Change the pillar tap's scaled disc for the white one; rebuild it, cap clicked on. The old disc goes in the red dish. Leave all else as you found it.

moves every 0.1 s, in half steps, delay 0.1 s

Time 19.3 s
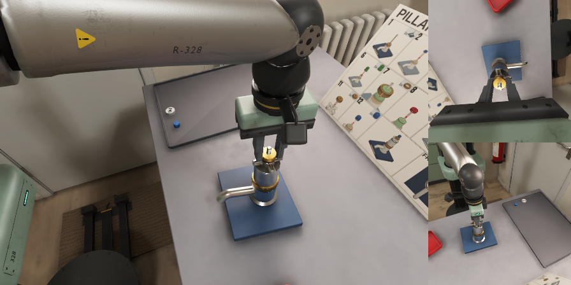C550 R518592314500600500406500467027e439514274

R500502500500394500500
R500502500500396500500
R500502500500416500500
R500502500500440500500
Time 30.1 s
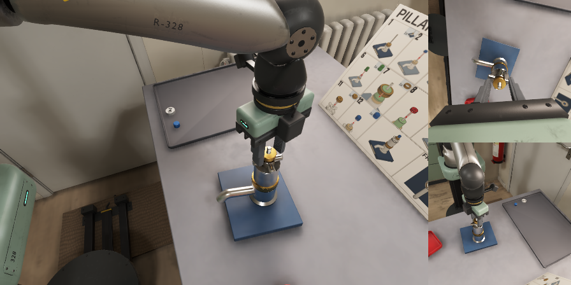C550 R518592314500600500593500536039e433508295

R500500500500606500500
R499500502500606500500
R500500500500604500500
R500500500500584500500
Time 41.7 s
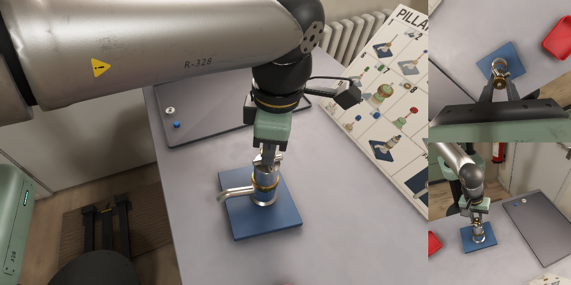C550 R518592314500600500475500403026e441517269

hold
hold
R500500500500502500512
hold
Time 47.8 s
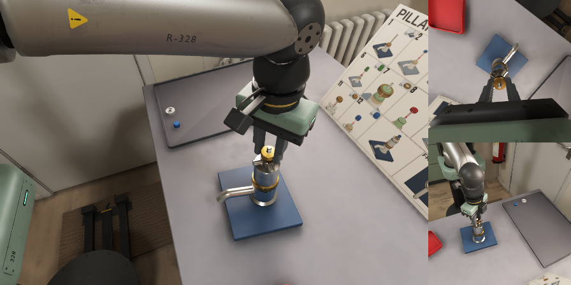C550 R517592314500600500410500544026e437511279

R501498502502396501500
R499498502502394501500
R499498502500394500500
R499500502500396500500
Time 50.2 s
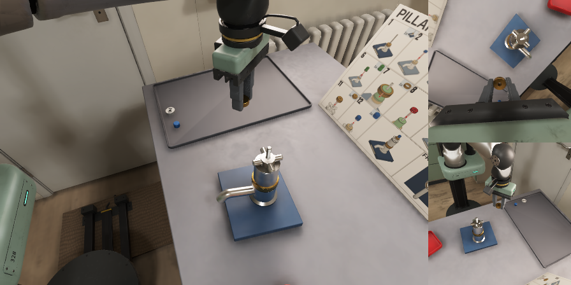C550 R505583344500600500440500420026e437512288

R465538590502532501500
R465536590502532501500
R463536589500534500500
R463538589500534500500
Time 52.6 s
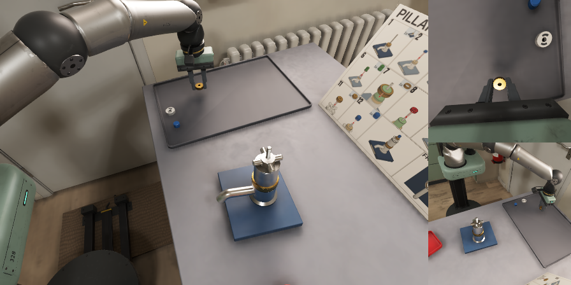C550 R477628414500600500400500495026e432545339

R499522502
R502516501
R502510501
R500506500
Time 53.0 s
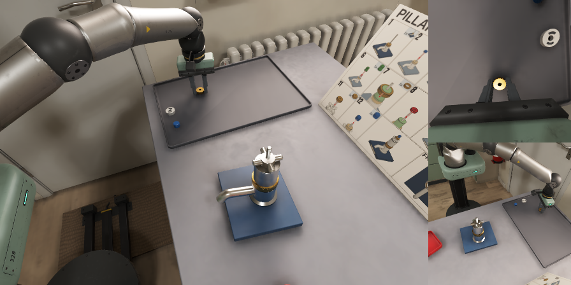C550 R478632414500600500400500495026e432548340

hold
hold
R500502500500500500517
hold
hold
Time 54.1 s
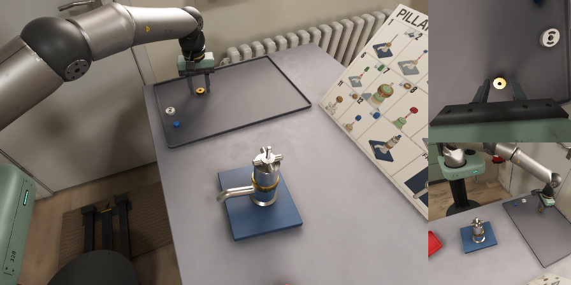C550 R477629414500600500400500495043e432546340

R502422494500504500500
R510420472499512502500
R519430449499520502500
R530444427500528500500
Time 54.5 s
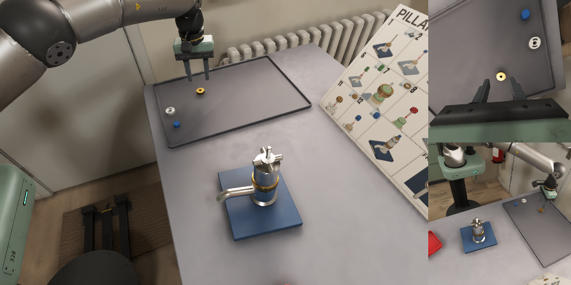C550 R480613408500600500400500504043e432535334

R533456416500534500500
R537462409500538500500e511446434
R537462411500538500500e508452436
R535460410499536502500
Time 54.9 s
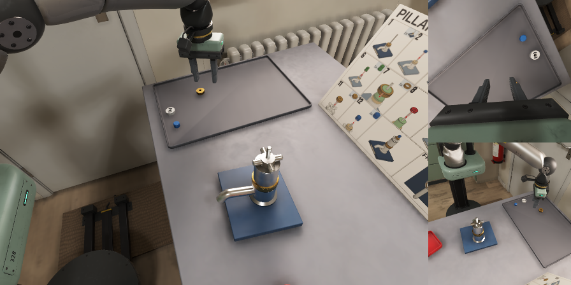C550 R488603389501600501405500531043e433522319

R535460410499536502500
R537462411498536501500
R537462411498536499500
R536462413500536500500
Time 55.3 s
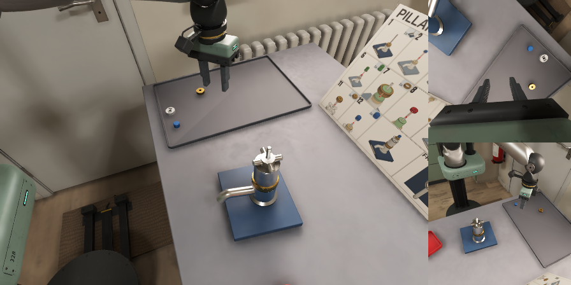C550 R495595369500600500417500556043e433513308

R535462408500536500500
R537462411500536500500
R537464411499538502529
R537464409499538502500
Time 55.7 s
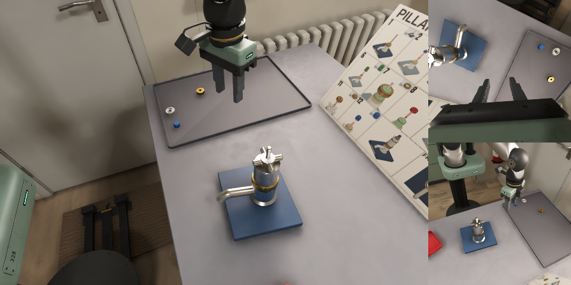C550 R503586349500600500436500577055e431508298

R537466409500536500500
R535466408500536500500
R537472409498538499500
R537480411498536499500e506502464
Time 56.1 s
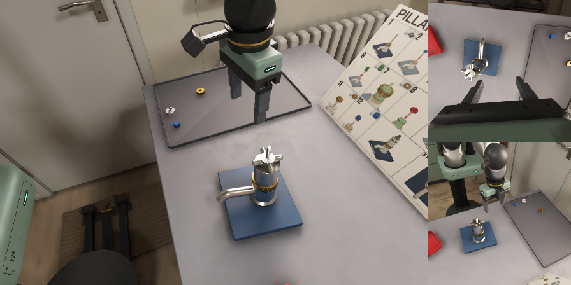C550 R512579329500600500461500592072e431505291

R533490416500534500500
R525510436500526500500
R516528461500516500500
R508530481500508500500
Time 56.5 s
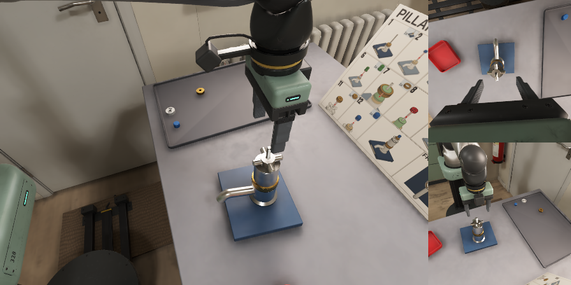C550 R517581315500600500480500598072e433507285

R505522491
R501510498
R500504500
hold
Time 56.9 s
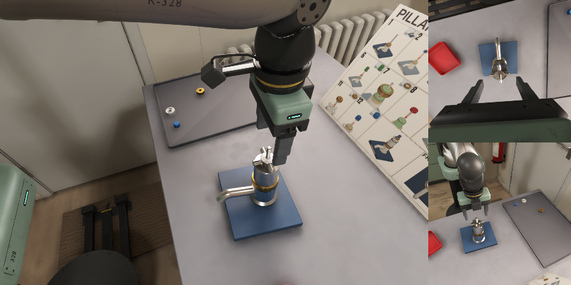C550 R518584314500600500481500598072e434508285

hold
R500510500
R500524500
R500538500
R499546502
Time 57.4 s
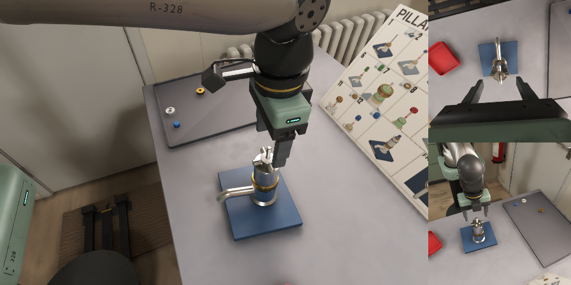C550 R518587314500600500481500598072e434509285

R499542502
R500532500
R500520500
R500514500
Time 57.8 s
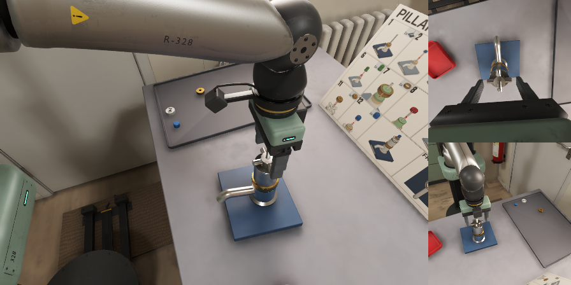C550 R517596314500600500481500598072e436510285

hold
hold
R500500500500500500460
R500500500500500500460
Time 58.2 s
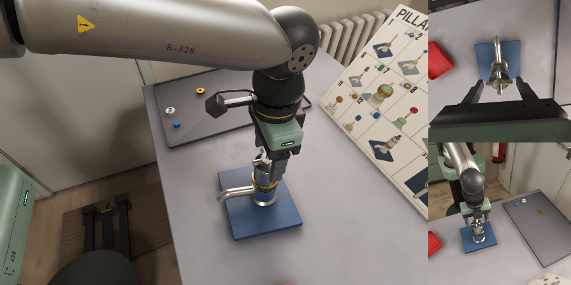C550 R518597314500600500481500598072e436511285

R500500500500500500460
R500500500500500500490
R500500500500500500490
R500500500500500500490
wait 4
R500482500
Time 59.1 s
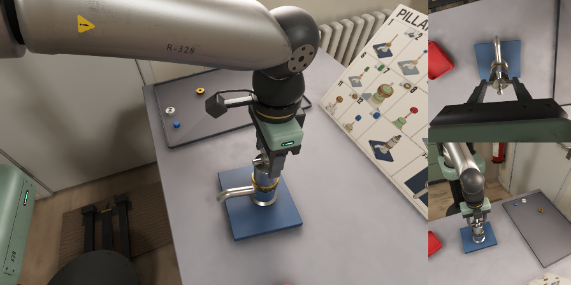C550 R518597314500600500481500598057e436511285

R500462500
R500438500
R499424502
R492426514
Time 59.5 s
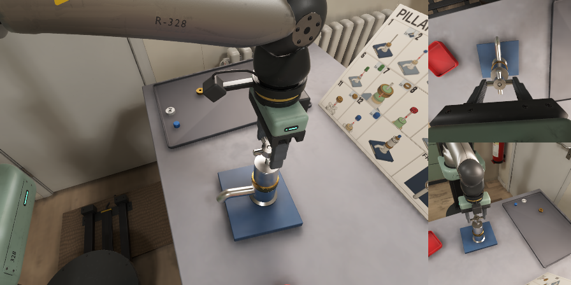C550 R518585314500600500481500598057e433508285

R482442532
R469472558
R459500577
R454520585
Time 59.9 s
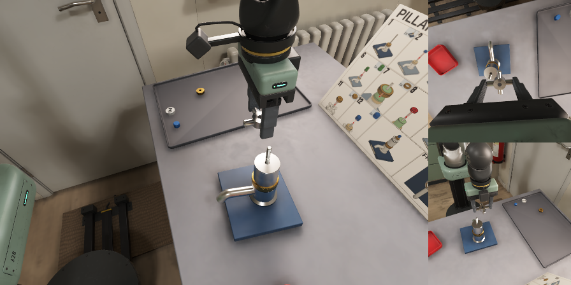C550 R511578326500600500481500598057e429504290

R453530584
R453536582
R455538583e495504530
R455540583
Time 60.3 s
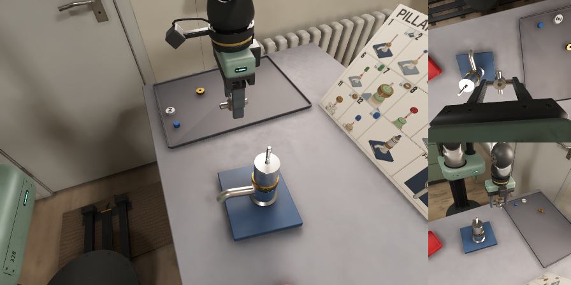C550 R501585344500600500481500598057e427503298

R456540581
R453542582
R456544581
R456544581
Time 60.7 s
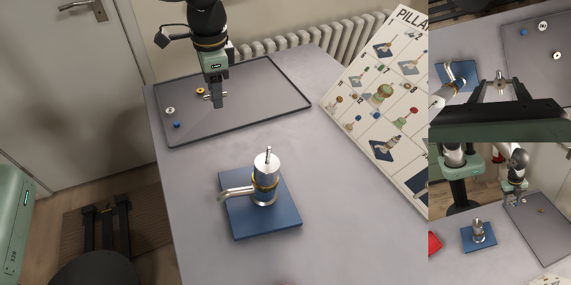C550 R491595362500600500481500598057e426506307

R456542581
R456544579
R456544579
R456544581
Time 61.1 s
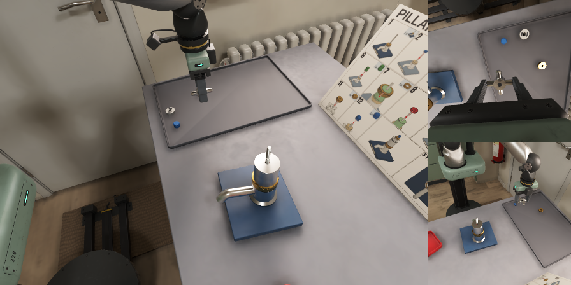C550 R481605380500600500481500598057e426511318

R458544579
R464554567
R471562550
R486560527
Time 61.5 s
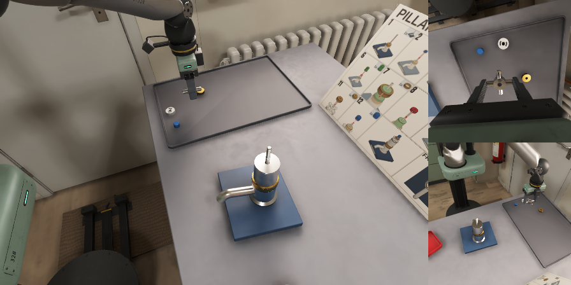C550 R473617395500600500481500598057e425519328

R495552509
R500538500e513520504
R498524499
hold
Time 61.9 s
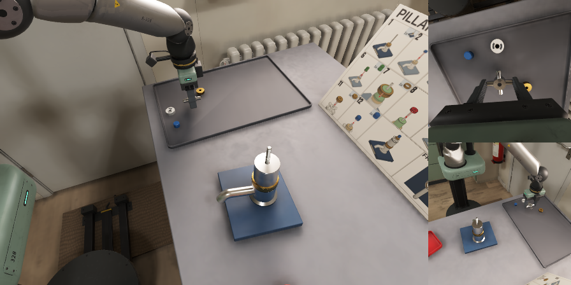C550 R472626396500600500481500598057e427523330

R500502500
hold
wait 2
R500508500
R500518500
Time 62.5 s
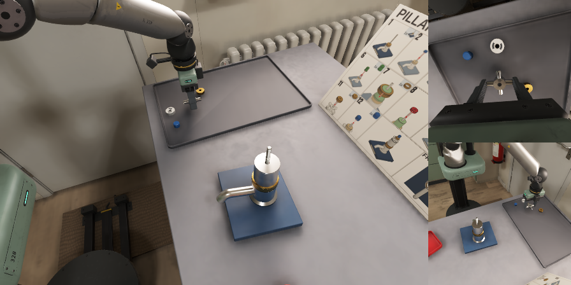C550 R472626396500600500481500598057e427524331

R500524500
R500522500
R502516501
R500512500
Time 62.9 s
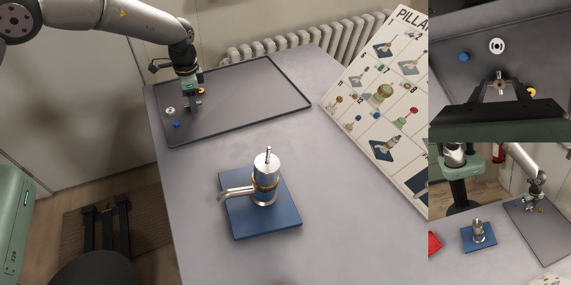C550 R472631396500600500481500598057e428526332

hold
hold
hold
R500502500500500500516
hold
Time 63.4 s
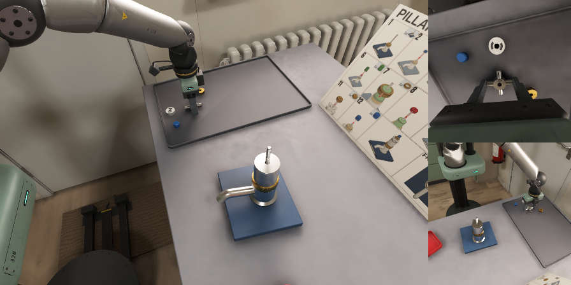C550 R472632396500600500481500598057e428527332

hold
hold
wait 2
R500486500
R500470500
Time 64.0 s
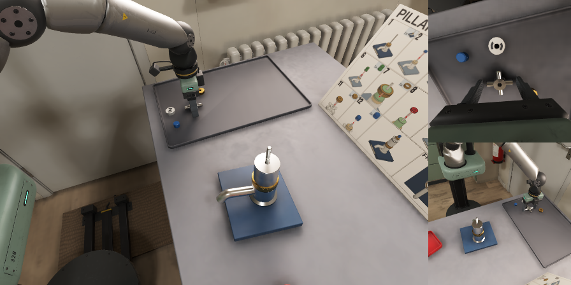C550 R472632396500600500481500598073e428526332

R500444500
R504422495500502500500
R514418475500506500500
R526426453499512502500
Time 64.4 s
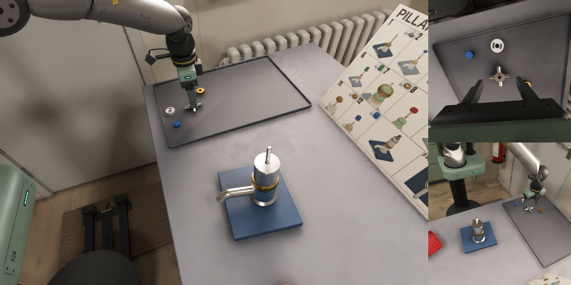C550 R473618395501600500482500598073e425518327

R536440435499518502500
R541450424500520500500
R544456419500522500500
R544456419500522500500
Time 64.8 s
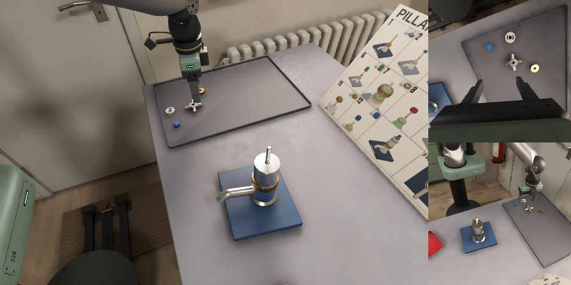C550 R481605380500600501495500600073e425510317

R544456419500520500500
R544456419500522500500e505480454
R546456420498522501500e505482456
R545456417498522501500e503484461
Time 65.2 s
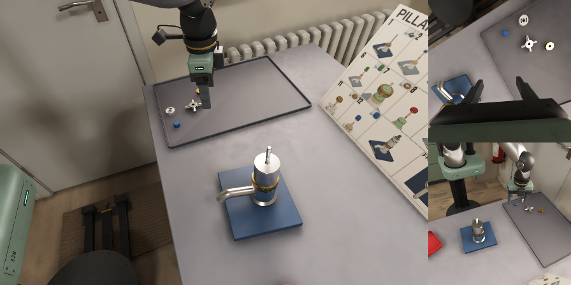C550 R491596362500600500512499599073e425505307

R544456419500522500500
R545458417500520500491
R545460417500520500500
R545462417500522500500
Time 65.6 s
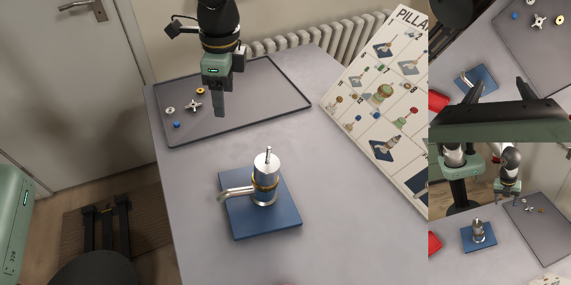C550 R501586344500600500528500596064e426502299

R547464418500522500500
R547468416500522500500
R545478417500522500500
R541492424500520500500
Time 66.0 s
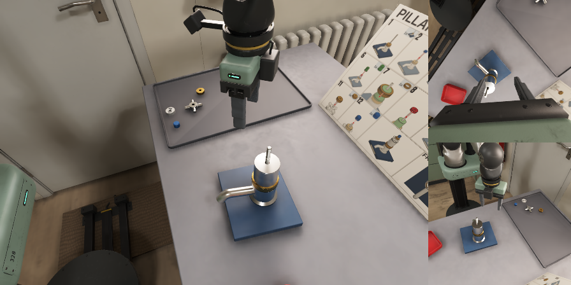C550 R511578325500600501544499590064e429503293

R531512442498516499500
R521528462498510499500
R511530482500506500500
R504520493500502500500
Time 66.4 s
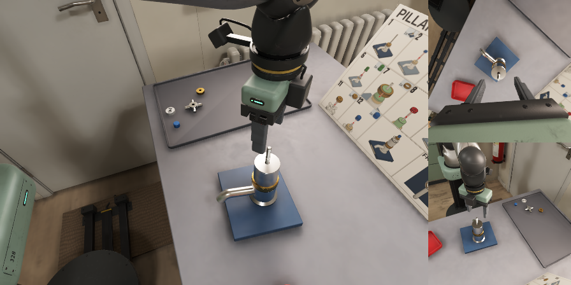C550 R517582314500600500553500585064e432506290

R501510498
R500504500
hold
hold
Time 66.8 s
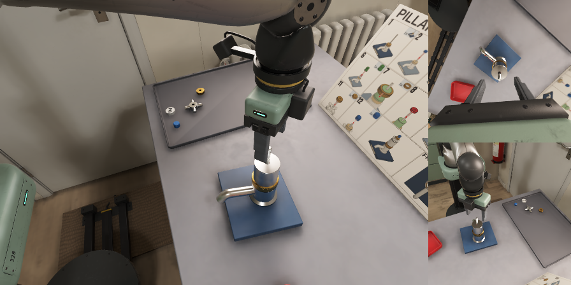C550 R518584314500600500554500584064e432507290

R500516500
R500536500
R500556500
R499568502
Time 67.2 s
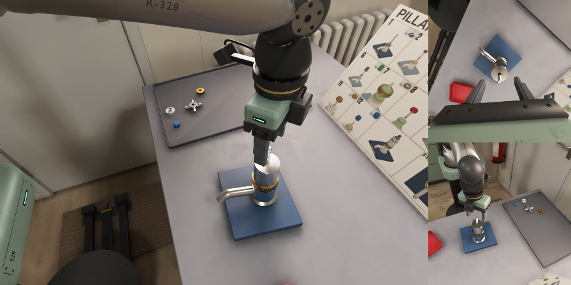C550 R518589314500600500554500584064e434508290

R499562502
R500548500
R500530500
R500518500
